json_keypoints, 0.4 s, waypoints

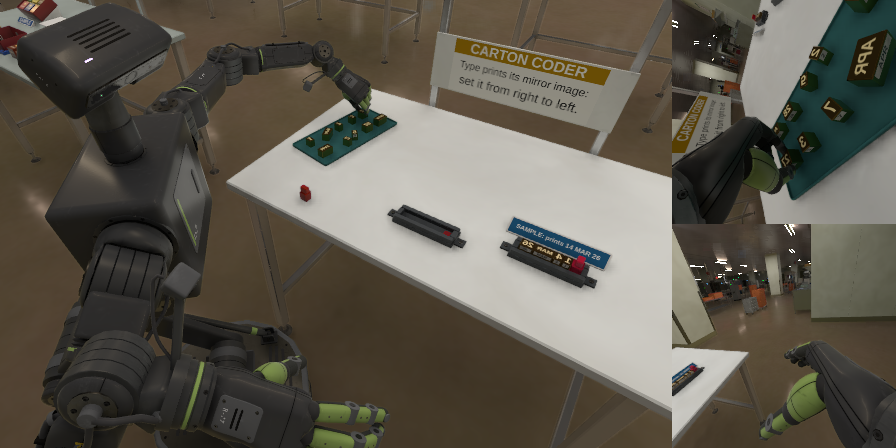R 319 -424 265, 63 37 -68, 65 -73 20, 96, tips 15 -12 123, 21 106 124, 4 106 125, -13 107 122, -28 104 102. L 535 585 31, 37 28 -89, -59 80 1, 6, tips 16 -33 124, 16 -64 125, 6 -44 67, -9 -40 59, -21 -40 54. Base. Camera 309 -611 705, 7 71 -70, 99 -13 -3
{"right": {"points": [242.9, -468.7, 346.5, 281.2, -381.5, 253.3, 356.4, -466.6, 276.7], "thumb": [14.9, -12.0, 123.1], "index": [21.1, 105.6, 124.2], "middle": [3.9, 106.3, 125.3], "ring": [-12.5, 106.7, 121.6], "little": [-28.2, 104.3, 102.2]}, "left": {"points": [490.8, 551.1, 137.5, 527.4, 595.5, 31.4, 543.0, 574.3, 31.2], "thumb": [15.8, -32.8, 123.6], "index": [15.8, -64.5, 124.8], "middle": [6.4, -43.8, 66.8], "ring": [-9.4, -40.2, 59.4], "little": [-21.0, -39.8, 53.8]}, "base": [0.0, 0.0, 0.000]}

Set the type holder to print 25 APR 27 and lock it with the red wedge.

{"right": {"points": [242.8, -468.9, 346.4, 281.1, -381.5, 253.3, 356.3, -466.7, 276.7]}, "left": {"points": [492.1, 530.2, 167.2, 529.5, 573.0, 61.1, 541.8, 557.2, 61.0], "thumb": [20.5, -70.3, 103.6], "index": [22.6, -26.1, 104.6], "middle": [6.4, -43.8, 63.3], "ring": [-10.0, -40.7, 57.3], "little": [-21.1, -40.8, 51.4]}, "base": [-0.1, 0.1, 0.000]}
